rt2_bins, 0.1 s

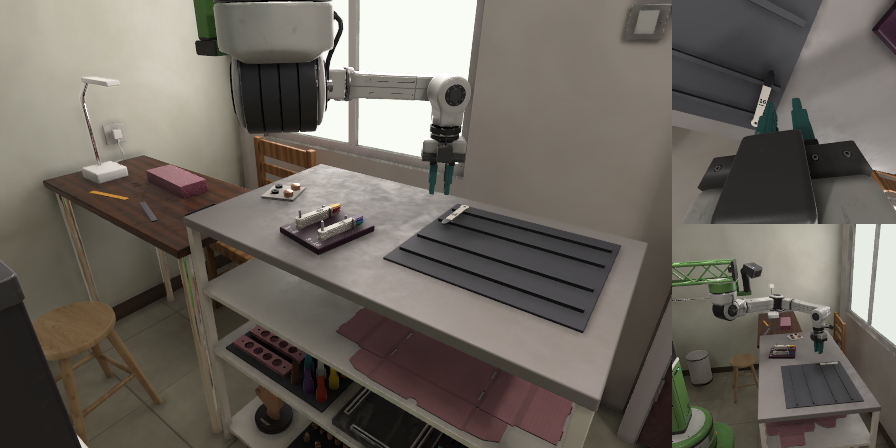R 836 -10 942, 0 1 -100, -50 86 1, 24. Base. Camera -81 -412 1321, 71 56 -44, 61 -79 -1

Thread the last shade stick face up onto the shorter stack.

0 137 121 124 127 127 97 190 128 128 128
